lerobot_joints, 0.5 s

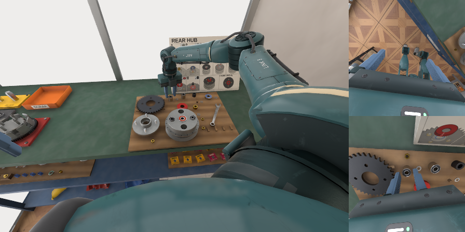R joints 94 47 -113 66 -79 74 -147, 556 -384 50, 0 0 -100, -28 -96 0, 33. L joints 106 48 -82 116 -71 103 -109, 377 177 261, 0 0 -100, 0 -100 0, 110. Torso joints 406. Base. Head -38 47. Camera 92 -49 484, 54 -42 -73, -61 -79 0
{"right_j1.pos": 94.4, "right_j2.pos": 47.3, "right_j3.pos": -113.0, "right_j4.pos": 65.6, "right_j5.pos": -78.9, "right_j6.pos": 73.5, "right_j7.pos": -147.4, "right_grip.pos": 30, "left_j1.pos": 105.8, "left_j2.pos": 47.7, "left_j3.pos": -81.5, "left_j4.pos": 115.5, "left_j5.pos": -71.3, "left_j6.pos": 103.2, "left_j7.pos": -109.1, "left_grip.pos": 100, "t1.pos": 405.5, "forward.pos": 0.0, "left.pos": 0.0, "turn_left.pos": 0.0, "pan.pos": -37.9, "tilt.pos": 46.6}

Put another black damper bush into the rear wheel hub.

{"right_j1.pos": 93.3, "right_j2.pos": 47.0, "right_j3.pos": -113.0, "right_j4.pos": 65.2, "right_j5.pos": -79.1, "right_j6.pos": 72.6, "right_j7.pos": -147.4, "right_grip.pos": 30, "left_j1.pos": 105.8, "left_j2.pos": 47.7, "left_j3.pos": -81.5, "left_j4.pos": 115.5, "left_j5.pos": -71.3, "left_j6.pos": 103.2, "left_j7.pos": -109.1, "left_grip.pos": 100, "t1.pos": 405.5, "forward.pos": -0.2, "left.pos": 0.0, "turn_left.pos": 0.0, "pan.pos": -37.8, "tilt.pos": 46.6}
